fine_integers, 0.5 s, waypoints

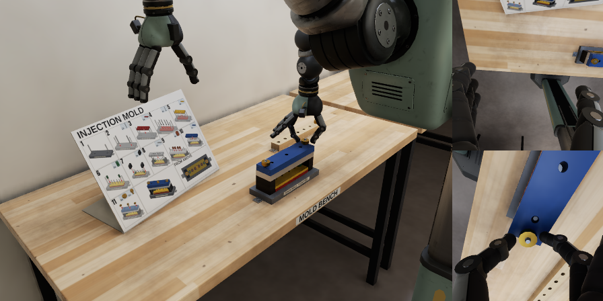R 405 -131 130, 0 0 -100, 87 49 0, 30, tips 0 -25 145, 23 101 131, 0 24 147, -23 101 130. L 438 350 413, 0 0 -100, 0 -100 0, 126, tips 0 76 145, 23 -74 147, 0 -74 147, -23 -74 147. Base. Camera -247 810 655, 66 -60 -45, -69 -73 -4
40539,-13072,12968,15851,27120,31,3042,0,-2459,14477,2303,10090,13078,0,2353,14691,-2303,10104,13043,43848,34972,41266,31405,9,-29,12610,0,7574,14486,2303,-7408,14653,0,-7408,14653,-2303,-7408,14653,0,0,0

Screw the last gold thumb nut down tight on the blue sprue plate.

40379,-13348,13003,-676,31415,20,3126,0,-2415,14489,2303,10272,12899,0,2339,14697,-2303,10194,12912,43836,34959,41282,31403,11,-36,12610,0,7575,14486,2303,-7410,14652,0,-7410,14652,-2303,-7410,14652,29,-61,-3
